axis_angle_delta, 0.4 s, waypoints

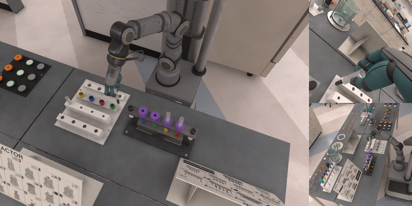R 462 -87 302, 0 0 -100, 100 -10 0, 10, tips 13 31 104, 19 55 104, 3 53 104. Base. Camera 830 205 990, -47 -17 -86, -38 93 2

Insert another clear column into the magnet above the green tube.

position: -1.8 15.1 0.8; rotation: 0.04 0.01 1.00 11.1; gripper: 0.0; thumb: -0.1 0.7 -0.2; index: -0.1 -0.4 -0.1; middle: 0.0 -0.2 -0.1
base: 0.0 0.0 0.0
